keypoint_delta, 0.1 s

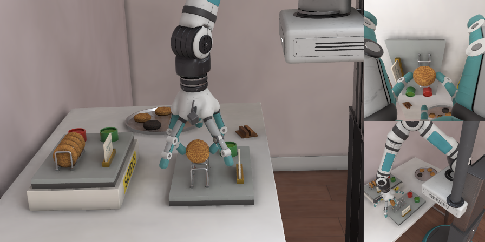R 7 501 1276, 0 100 7, -54 -6 84, 158, tips 0 -119 127, 110 -36 131, 21 28 148, -69 94 130, -33 -10 147. Base. Camera 617, -2 32 95, 100 6 0

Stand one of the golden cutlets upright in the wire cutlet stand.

R500503496501503507501497506t500500501i502499498m496496498r500500500l505503498 B500500500
